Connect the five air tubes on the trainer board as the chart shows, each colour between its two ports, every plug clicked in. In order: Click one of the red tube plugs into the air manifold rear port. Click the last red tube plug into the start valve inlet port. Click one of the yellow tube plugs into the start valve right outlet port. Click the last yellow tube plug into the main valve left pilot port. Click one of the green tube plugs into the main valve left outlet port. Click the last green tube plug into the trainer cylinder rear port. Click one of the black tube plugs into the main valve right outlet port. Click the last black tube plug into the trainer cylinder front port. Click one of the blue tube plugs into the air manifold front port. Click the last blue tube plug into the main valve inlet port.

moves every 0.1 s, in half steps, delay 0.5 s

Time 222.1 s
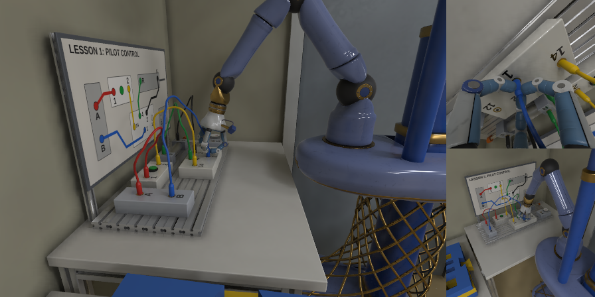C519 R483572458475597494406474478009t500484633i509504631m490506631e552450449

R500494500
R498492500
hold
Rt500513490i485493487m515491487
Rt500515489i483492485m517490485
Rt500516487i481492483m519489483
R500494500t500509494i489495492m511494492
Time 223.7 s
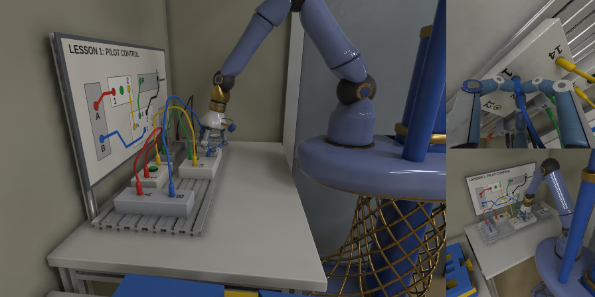C519 R483571458475597494406474478012t500481633i510504632m489507632e552450449

Rm495503500
Ri502502500
hold
Rm499500500
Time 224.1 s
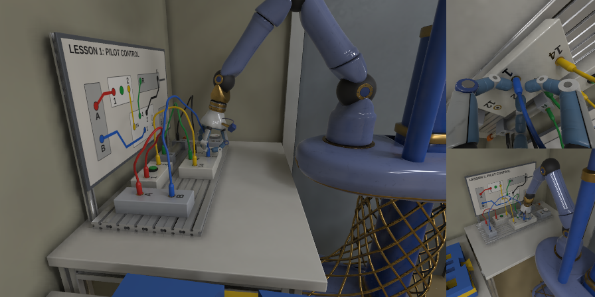C519 R483571458475597494406474478033t500472633i520511632m480512632e552450449

R502500500
R502498500
R510496502
R524492505
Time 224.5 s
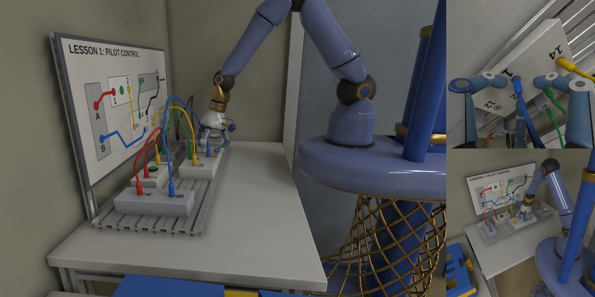C519 R483571458475597494406474478047t500468633i527516632m473516632e552450449

R539486510
R554480513500500498500
R564474515501500494500
R571466514503500486500
R573460511504500480500
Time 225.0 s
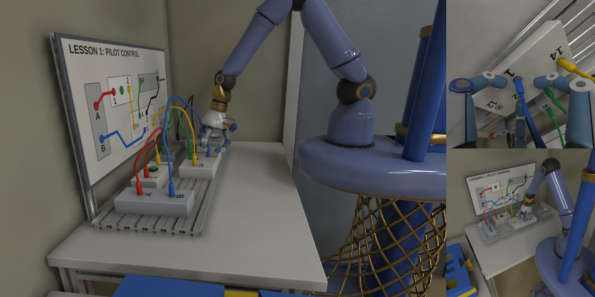C519 R486570458475597494406474478047t500468633i527516632m473516632e554448449

R570462508504500480500
R562466507504500482500
R556472507504500482500
R546478505503500484500
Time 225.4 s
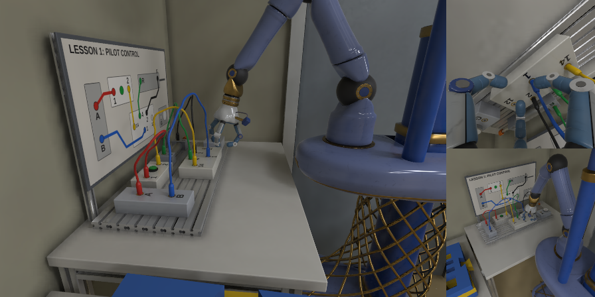C519 R497566461477597495405476478047t500468633i527516632m473516632e561444450

R538482504502500488500
R526486503502500490500
R512494502
hold
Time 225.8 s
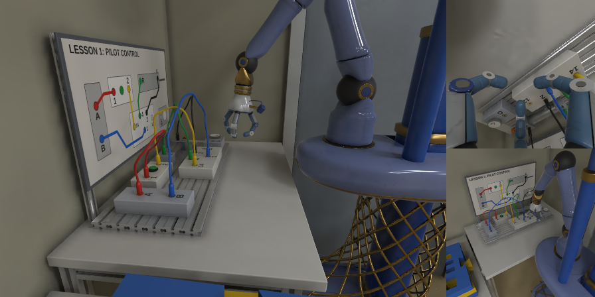C519 R512558463489599497403489477047t500468633i527516632m473516632e573438448

hold
hold
hold
hold
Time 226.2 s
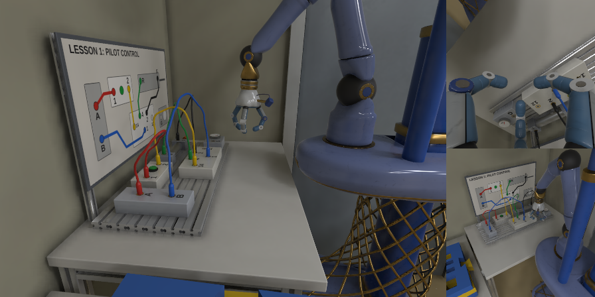C519 R519554464496600499403496477047t500468633i527516632m473516632e578436448

R500502500
hold
R500502500
hold
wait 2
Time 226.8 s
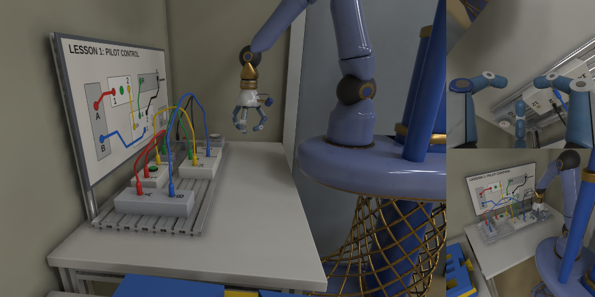C519 R519555464497600499403497477047t500468633i527516632m473516632e578437448

hold
hold
hold
hold
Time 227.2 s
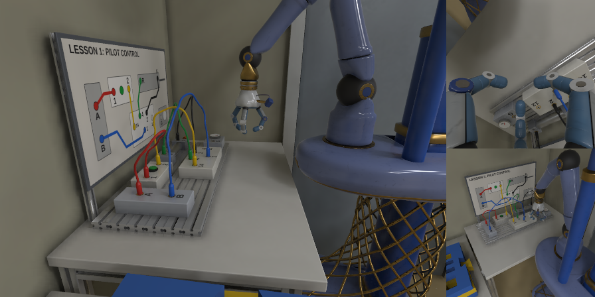C519 R519555464497600499403497477047t500468633i527516632m473516632e578437448

hold
hold
hold
hold
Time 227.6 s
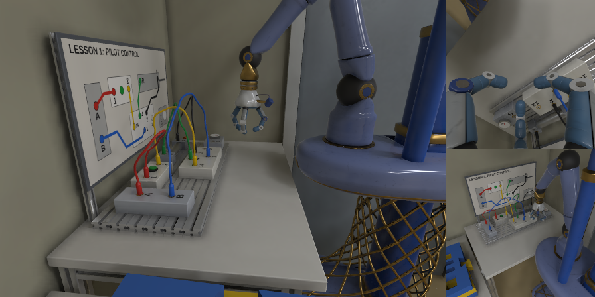C519 R519555464497600499403497477047t500468633i527516632m473516632e578437448

done
